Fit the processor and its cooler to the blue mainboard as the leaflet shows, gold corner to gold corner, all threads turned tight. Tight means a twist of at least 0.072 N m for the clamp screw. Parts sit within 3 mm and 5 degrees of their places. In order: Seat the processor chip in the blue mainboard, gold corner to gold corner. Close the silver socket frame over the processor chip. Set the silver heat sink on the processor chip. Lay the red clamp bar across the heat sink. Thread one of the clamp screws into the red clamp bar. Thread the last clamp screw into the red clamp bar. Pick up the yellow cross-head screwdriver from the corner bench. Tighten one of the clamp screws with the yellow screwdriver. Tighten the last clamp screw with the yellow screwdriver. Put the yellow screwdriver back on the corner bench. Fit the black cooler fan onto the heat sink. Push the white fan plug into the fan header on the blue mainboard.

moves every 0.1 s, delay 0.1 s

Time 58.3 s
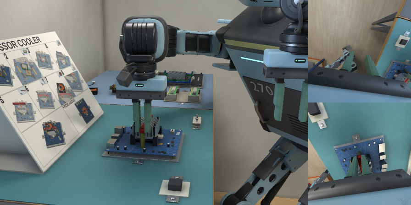C516 R490574438501600500401501515011e502528513 L563553402500600500401500515034e629522370

hold
hold
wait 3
R500495500500499500500
R501489502500497500500
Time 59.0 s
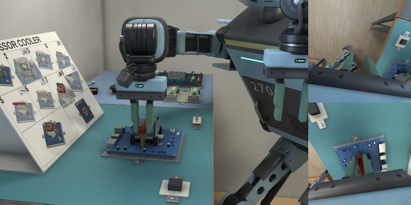C516 R490574438501600500401501515020e502528513 L563553402500600500401500515034e629522370

R507483509500490500500
R514482518499480500500e487489519
R522486529499468500500
R528491537500458501500
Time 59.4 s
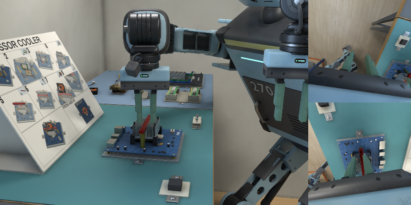C516 R494568441501600500400501499020e499525518 L563553402500600500401500515034e629522370

R532496542500452501500
R534499544500449500497e484504535
R535500546500448500500e486505535
R535501546500449500500e489498534
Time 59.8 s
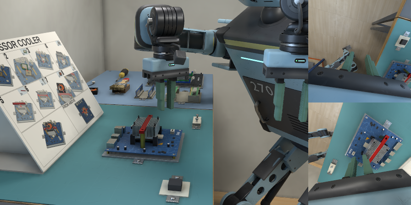C516 R506566459500600500422499437017e491526533 L563553402500600500401500515034e629522370

R534504545500449500500e492495531
R533505542500449500500e494498527
R529515536501450500500e495510519
R523525530501453500500e495518516
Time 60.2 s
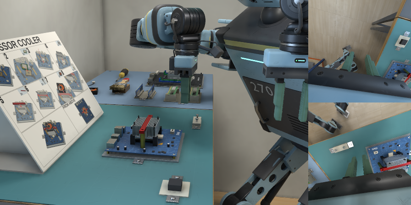C516 R520567478500600499486499401017e487525546 L563553402500600500401500515034e629522370

R516526520500464500500
R509519511500476500500
R504511505500488500500
hold
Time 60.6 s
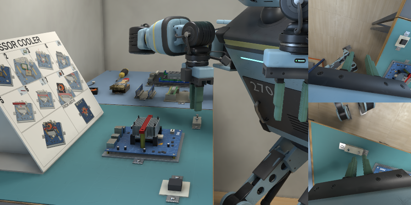C516 R528576487500600499540500408017e485532551 L563553402500600500401500515034e629522370

hold
R500500499501500500500
hold
hold
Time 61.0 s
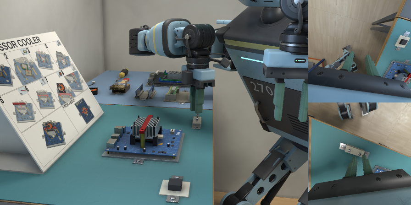C516 R528577488500600500543500410017e485533551 L563553402500600500401500515034e629522370

R501502500
R501505500
R501508500
R501510500
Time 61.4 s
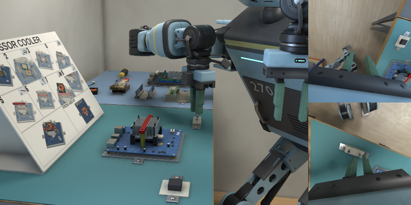C516 R528578488500600500543500410017e485533551 L563553402500600500401500515034e629522370

R501510501
R501508500
R500505500
R500503500
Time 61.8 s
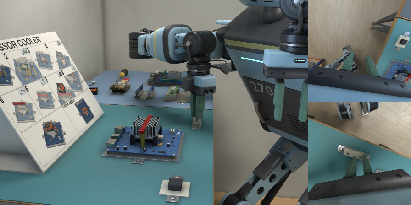C516 R529582488500600500543500410017e485536551 L563553402500600500401500515034e629522370

hold
hold
R500500500500500500483
hold
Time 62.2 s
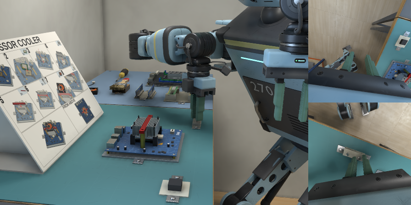C516 R529583488500600500543500410017e485536551 L563553402500600500401500515034e629522370

hold
hold
hold
hold
R500495500
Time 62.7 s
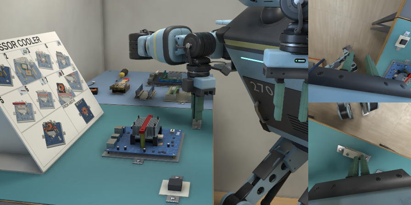C516 R529583488500600500543500410007e485536551 L563553402500600500401500515034e629522370

R500488500
R499478498500498500500
R497470495500496500500
R492464489500492500500
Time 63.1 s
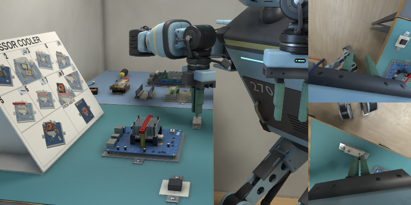C516 R528576487500600500545500411007e485533551 L563553402500600500401500515034e629522370

R486463482500488500500e504470492
R479472473500486500500e505472489
R473482465500484500500e506485481
R468492459499483500500e506497477
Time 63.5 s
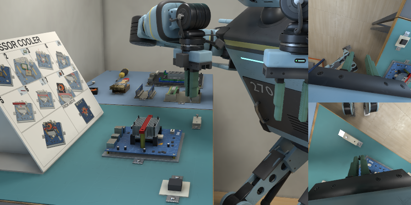C516 R521563478500600501560500420007e487523547 L563553402500600500401500515034e629522370

R466498456499483500500e508500471
R465501455499483500500
R465502455499483501500
R465503455499483501500
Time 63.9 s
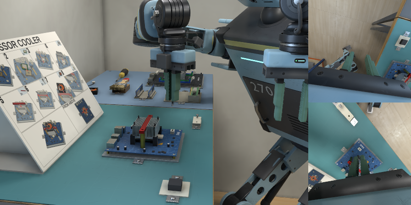C516 R507561459501600500578499438007e491522535 L563553402500600500401500515034e629522370

R466503457499484501500
R469507461499485501500
R474512467499487501500
R483513478500492501500
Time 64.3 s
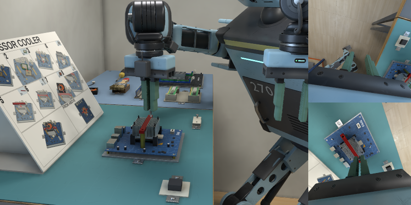C516 R494563441501600500591499458007e499523518 L563553402500600500401500515034e629522370

R491511489500496501500
R497507496
hold
R500501500
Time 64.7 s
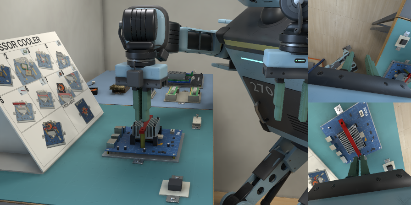C516 R490566437501600500593500463007e504525511 L563553402500600500401500515034e629522370

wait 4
R499500501
hold
hold
hold
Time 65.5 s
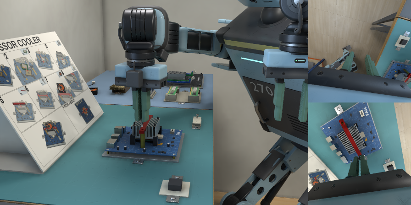C516 R490566437501600500593500463007e503525512 L563553402500600500401500515034e629522370

R500500499500499500500
R500501499500496500500
R500502499500496500500
R500503499500497500500
R500503500
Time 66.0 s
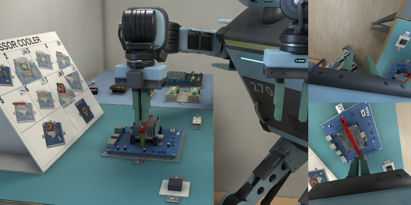C516 R490567437501600500594500467007e504525511 L563553402500600500401500515034e629522370

R500503500e500498501
R500503500 Le499501500
R500504500
R501506500
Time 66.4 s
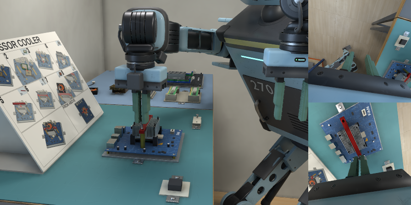C516 R490568437500600500595500468007e504525511 L563553402500600500401500515034e629521370

R500502500
R500504500
R500504500
R500503500
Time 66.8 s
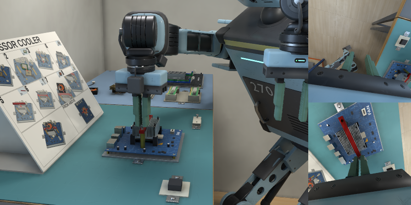C516 R490570437501600500595500468007e503527512 L563553402500600500401500515034e629522370

hold
hold
hold
R500501500500523500500e499497502
R500501500500547500500
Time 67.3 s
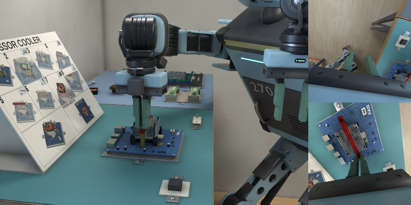C516 R490571437501600500595500468007e503527512 L563553402500600500401500515034e629522370

R500500500501556499500
R499499501501557499500e500499502
R499499501501558500500
R499499501501557500500
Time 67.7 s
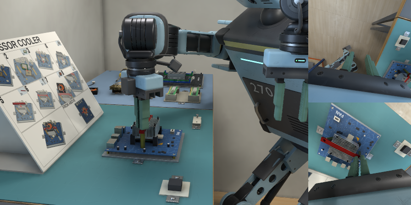C516 R490571437501600500547499412007e503527512 L563553402500600500401500515034e629522370

R499499501500557500500e499498500
R499499501500557500500 Le500500500
R499499501501557499500e500498500
R499499501501557499500
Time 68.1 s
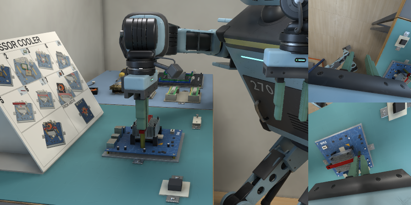C516 R490571437500600499465499406007e502527513 L563553402500600500401500515034e629522370

R500499501501558500500e500496501
R499499501501558500500
R500499501501558500500
R500499501501559500500e501496498
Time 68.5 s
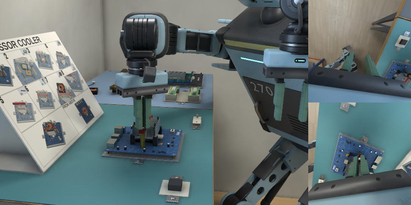C516 R490571437500600499407499464007e502526513 L563553402500600500401500515034e629522370

R500500501501560499500
R500500500501560499500
R500500500501560499500
R500500500501560500500e502496500
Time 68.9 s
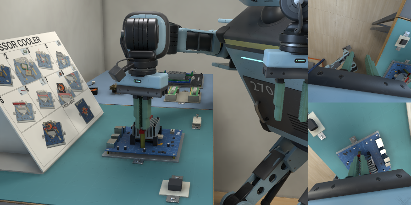C516 R490571437499600500413499549007e503526512 L563553402500600500401500515034e629522370

R500500500500560500500
R499500500500560500500
R499500500500560499500
R500500500501560499500e501498501
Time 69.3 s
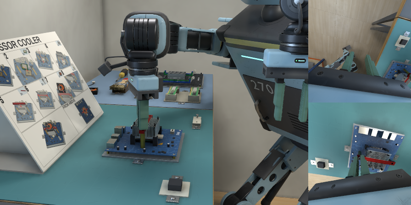C516 R490571437499600500484499599007e503525512 L563553402500600500401500515034e629521370

R500500500501560499500
R500500500501560500500
R499500500501560500500e501496501
R499500500501561500500
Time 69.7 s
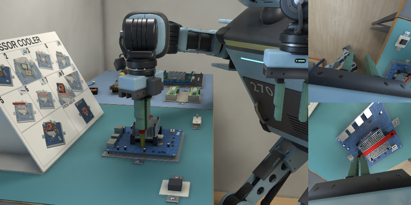C516 R490571437500600501566499575007e503525512 L563553402500600500401500515034e629522370

R499500500500549500500
R500500500500526500500
hold
hold
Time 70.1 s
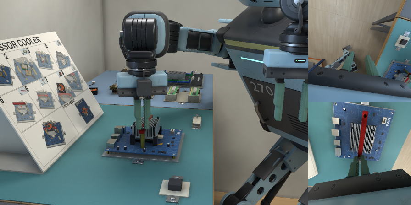C516 R490571437500600500598500518007e503524512 L563553402500600500401500515034e629522370

R500500500500500500510
R500500500500500500506
hold
hold
